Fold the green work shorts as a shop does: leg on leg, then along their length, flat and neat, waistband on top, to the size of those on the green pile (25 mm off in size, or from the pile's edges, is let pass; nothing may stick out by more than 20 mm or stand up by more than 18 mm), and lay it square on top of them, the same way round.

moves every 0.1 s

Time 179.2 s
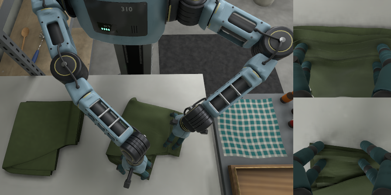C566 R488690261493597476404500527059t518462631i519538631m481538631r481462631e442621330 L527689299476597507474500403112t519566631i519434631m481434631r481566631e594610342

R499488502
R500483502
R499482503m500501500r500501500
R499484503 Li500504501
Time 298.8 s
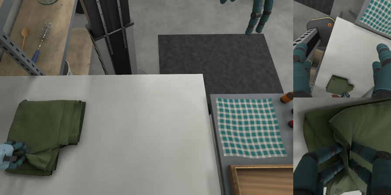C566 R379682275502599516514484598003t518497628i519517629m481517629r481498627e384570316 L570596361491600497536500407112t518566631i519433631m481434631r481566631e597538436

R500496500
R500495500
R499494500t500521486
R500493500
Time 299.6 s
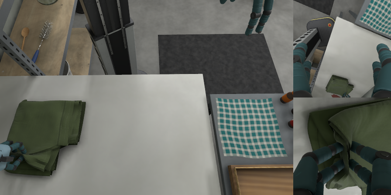C566 R379679274502599515514485598003t518497628i519517629m481517629r481498627e382566316 L569596360491600497536500407112t518566631i519433631m481434631r481566631e597538436

R499495496498500500500
R499495496498501500500
R499496495497501500500
R500497495
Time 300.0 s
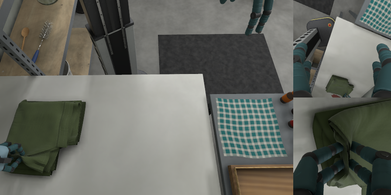C566 R379677272502599512514487598003t518497628i519517629m481517629r481498627e381565316 L569596361491600497536500407112t518566631i519433631m481434631r481566631e597538436

R500498495498500500500
R500498495498500500500
R500498495
R500498495498500500500
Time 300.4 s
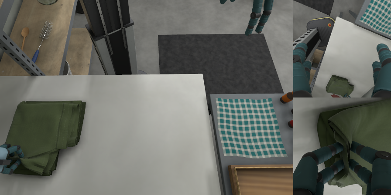C566 R378677270502599511514489598003t518497628i519517629m481517629r481498627e381565316 L569596360491600497536500407112t518566631i519433631m481434631r481566631e597538436

hold
hold
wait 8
R500501501
R500502501
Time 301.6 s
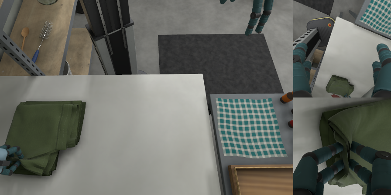C566 R378677270502600510514490598003t518497628i519517629m481517629r481498627e381565315 L569596360491600497536500407112t518566631i519433631m481434631r481566631e597538436

R500504501499500501500
R499504501
R499505501498500501500
R499506501
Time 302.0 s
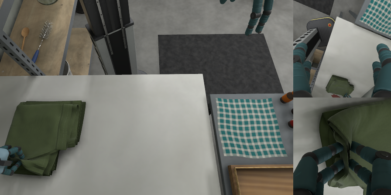C566 R378679270501600509514491599003t518497628i519517629m481517629r481498627e382566315 L569596360491600497536500407112t518566631i519433631m481434631r481566631e597538436

R500506501498500500500
R500506501498500500500
R500505502
R500505502
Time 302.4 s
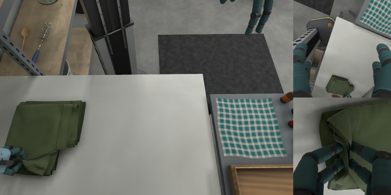C566 R378681270501600507514493599003t518497628i519516629m481516629r481498628e383568316 L569596361491600497536500407112t518566631i519433631m481434631r481566631e597538436

R500503502499500501500
hold
hold
hold
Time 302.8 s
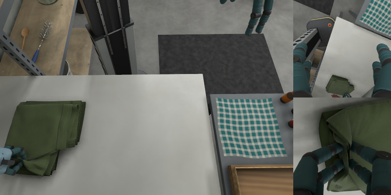C566 R378681270500600506514494599003t518497628i519516629m481516629r481498628e383568316 L569596361491600497536500407112t518566631i519433631m481434631r481566631e597538436

hold
R499500500t500517489i500469482m500467480r500527479
R499500499499500500500t500497499i500488495m500487494r500504496
R499501498t500472504i500514502m500514502r500473504
R499501497498500500500t500465504i500525503m500525502r500462504
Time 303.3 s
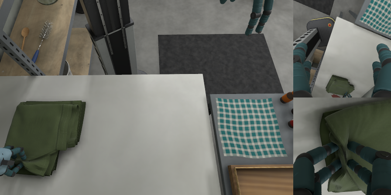C566 R378681269500600505514495599023t518481631i519520629m481520630r481486630e383568316 L569596361491600497536500407112t518566631i519433631m481434631r481566631e597538436

R500500497498500500500t500466502i500530503m500529502r500460502
R500500497498500500500t500484499i500525500m500525500r500478500
R500499498498500500500t500496499i500518498m500517498r500492499
R500499498m500511498
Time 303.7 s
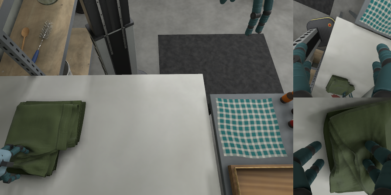C566 R378682268500600503514497599073t518458631i519548630m481548630r481458631e383568316 L569596360491600497536500407112t518566631i519433631m481434631r481566631e597538436

R500499498498500500500i500506499m500505499r500501500
R500500497498500500500i500502500m500501500
R500500497498500500500i500498501m500498501
R500500497498500500500i500496501m500493501
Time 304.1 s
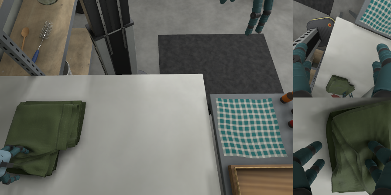C566 R378682267500600502514498599075t518459631i519550630m481550630r481459631e383569315 L569596361491600497536500407112t518566631i519433631m481434631r481566631e597538436

R500499497498500500500i500494501m500491501
R500499497498500500500i500493501m500491501
R500500497498500500500i500493501m500492501
R499500497498500500500i500493500m500493500
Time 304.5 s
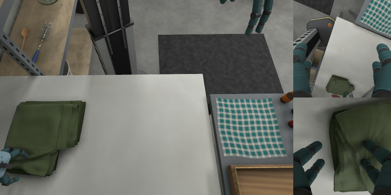C566 R378681265500600500514500599070t518459631i519545631m481542631r481459631e383569315 L569596361491600497536500407112t518566631i519433631m481434631r481566631e597538436

Ri500494500m500495500
R499500498498500500500i500494500
R500500498i500495500
hold
